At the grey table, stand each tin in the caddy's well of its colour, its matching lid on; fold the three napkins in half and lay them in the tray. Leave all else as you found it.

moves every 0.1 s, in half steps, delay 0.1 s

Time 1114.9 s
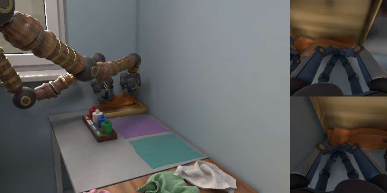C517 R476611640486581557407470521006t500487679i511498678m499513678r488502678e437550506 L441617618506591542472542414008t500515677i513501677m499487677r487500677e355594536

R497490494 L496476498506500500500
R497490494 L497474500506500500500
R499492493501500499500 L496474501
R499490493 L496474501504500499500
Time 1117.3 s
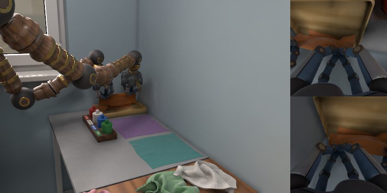C517 R479609631490584553406475523006t500487679i511498678m499513678r488502678e437556501 L441612614507590544472544415008t500515677i513501677m499487677r487500677e355594535

L505510487497500500500
L503504489
L502500493499500499500
hold
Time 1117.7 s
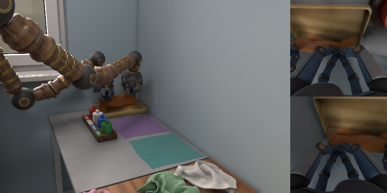C517 R479609630490584553406474523006t500487679i511498678m499513678r488502678e437557501 L443614611507591542471542414008t500515677i513501677m499487677r487500677e355594534

hold
R500492497 L499494499
R500488497 L499490499503500500500
R497480497501500501500 L499486499
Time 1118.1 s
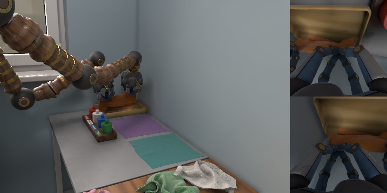C517 R479609630490584553406474523006t500487679i511498678m499513678r488502678e437556501 L443614611508591541472542414008t500515677i513501677m499487677r487500677e355594535

R497476497504500502500e496494507 L499484499503500500500
R497474500504500502500e496494507 L499480501506500500500
R496474501504500502500 L497480503506500500500
R497474503506500503500 L497482506506500500500
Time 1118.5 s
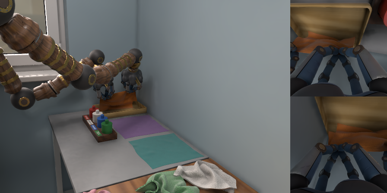C517 R479604631489583555406473522006t500487679i511498678m499513678r488502678e436557501 L442610612508589545472545415008t500515677i513501677m499487677r487500677e355594535

R496476504506500503500 L497482506507498502500
R496478504507500502500 L497484506508498503500
R494478505507500502500 L496484507508500503500
R493478507508498503500 L494484508508500503500
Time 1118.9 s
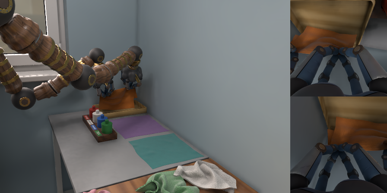C517 R478599632488580558407470521006t500487679i511498678m499513678r488502678e435557501 L442607614506587549472549417008t500515677i513501677m499487677r487500677e356594535

R490478510508498503500 L494484511508498503500
R490482512508500503500 L493484513510498505500
R490482515510500505500 L492488515510498505500
R490486515510500505500 L491492517510498505500
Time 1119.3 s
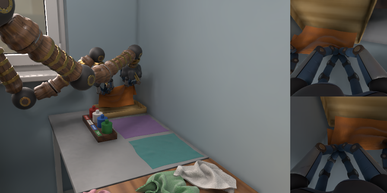C517 R476595636485576563408467519006t500487679i511498678m499513678r488502678e435557502 L440604617503584555471553421008t500515677i513501677m499487677r487500677e356593535

R490494515510500505500 L491494517511498506500
R490498515510498505500 L490498515511498506500
R491500514508498506500 L491502514511498506500
R494500511507500504500 L493502510508498506500
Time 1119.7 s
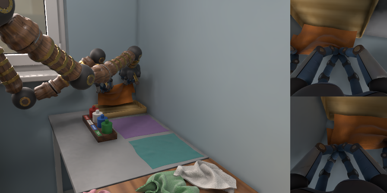C517 R474594640482571568409462515006t500487679i511498678m499513678r488502678e435556502 L438603622499579561470558424008t500515677i513501677m499487677r487500677e356594535

R494500505506500503500 L496502507506498503500
R496498501 L499500501504500502500
hold
hold
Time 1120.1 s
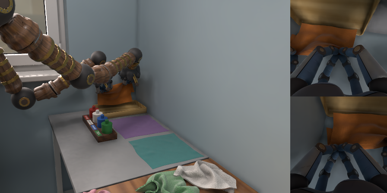C517 R473594642480569570410460514006t500487679i511498678m499513678r488502678e434556502 L437604624497577564469560426008t500515677i513501677m499487677r487500677e355594535

hold
hold
R500500497 L499502499
R500504497 L499508499
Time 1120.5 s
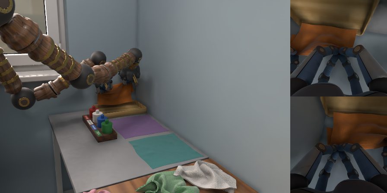C517 R473594642480569570410460514006t500487679i511498678m499513678r488502678e434556502 L437604624497577564469560427008t500515677i513501677m499487677r487500677e355594535

R500510497 L500514497499500501500
R499514496499500501500 L500516497
R499514496 L500516497499498501500
R500512497499500499500 L500518497
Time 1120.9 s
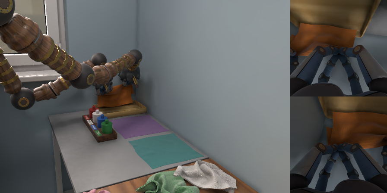C517 R472597642480569569410459514006t500487679i511498678m499513678r488502678e435556502 L437608624496577563468559426008t500515677i513501677m499487677r487500677e355594535

R502514496 L500518497497500500500
R500512494496500498500 L502516496494500500500
R503510489493500496500 L503512492493500498500
R506508483492500494500 L506510486492502497500
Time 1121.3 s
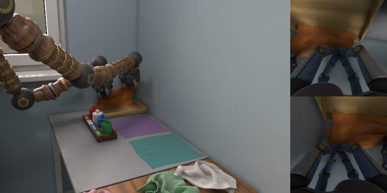C517 R473601642481571568409461515006t500487679i511498678m499513678r488502678e435556503 L437612623495579561469557424008t500515677i513501677m499487677r487500677e355594535

R508506479490502495500 L506508483489502497500
R508500479490502495500 L506502486487502495500
R509498480490500495500 L506500486487502495500
R509500480490500495500 L505500485489500494500
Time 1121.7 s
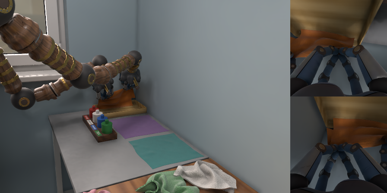C517 R475602638484576563408465518006t500487679i511498678m499513678r488502678e435556502 L439614621498584555469552420008t500515677i513501677m499487677r487500677e355594535

R508500479489500494500 L506500483489500494500
R508500479489500494500 L505502485487502495500
R508502479490502495500 L506502486489502497500
R508504479490502495500 L506502486490502495500
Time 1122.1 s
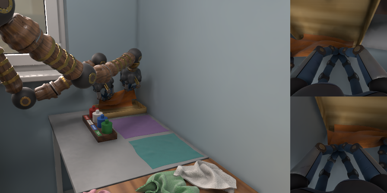C517 R477603634488582556407471521006t500487679i511498678m499513678r488502678e436556502 L441615617502589546470544416008t500515677i513501677m499487677r487500677e356593536

R509504480489500494500 L506502486490502495500
R509504480490500495500 L505502487490500495500
R506506480492502494500 L505504487490500495500
R508508482492502494500 L505504487492502497500
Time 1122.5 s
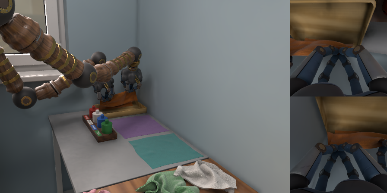C517 R479605629491586550406476524006t500487679i511498678m499513678r488502678e437556502 L442616614506592539471539413008t500515677i513501677m499487677r487500677e357593536

R508508482492500497500 L503504489492502497500
R508510482492500497500 L505504490492500497500
R506510483492500497500 L505504490493500498500
R506510486493500498500 L503504489493502498500
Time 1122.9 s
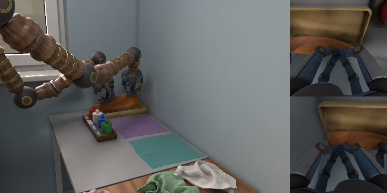C517 R481608626494590544405481526006t500487679i511498678m499513678r488502678e438555502 L443617612508594533471534410008t500515677i513501677m499487677r487500677e357593537

R506508489496500498500 L500504492494500497500
R502506490496500498500 L500502494
L500500497
hold
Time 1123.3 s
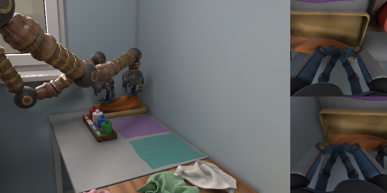C517 R482610624495591541405483527006t500487679i511498678m499513678r488502678e438554502 L444619611509595530472531409008t500515677i513501677m499487677r487500677e357593537

hold
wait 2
R499498499
R497498503 L499498499
R494500508501500501500
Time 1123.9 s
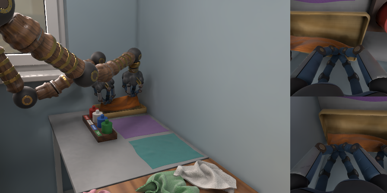C517 R482610625495591541405483527006t500487679i511498678m499513678r488502678e438553503 L444619611509595530472531409008t500515677i513501677m499487677r487500677e357593537

R493500510 L497496500
R491500511503500500500 L499496501
R491500514 L499496501
R490502512
